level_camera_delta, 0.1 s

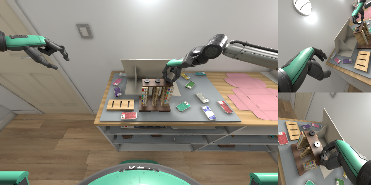R 159 310 375, -1 100 0, -60 0 80, 19, tips 14 34 124, 24 68 126, 6 67 125, -10 40 62, -21 40 56. L -341 205 367, 22 94 26, -61 34 -71, 42, tips 15 -18 125, 24 -76 126, 6 -76 125, -10 -40 66, -21 -39 60. Base. Head 0 45. Camera 541, 0 74 68, 100 0 0

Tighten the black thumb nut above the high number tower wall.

R499500501500551500485t502508498i499494499m500497499r500500497l500500499 L500500500500500500501t500501500m500501500r500500500l500500500 B500500500
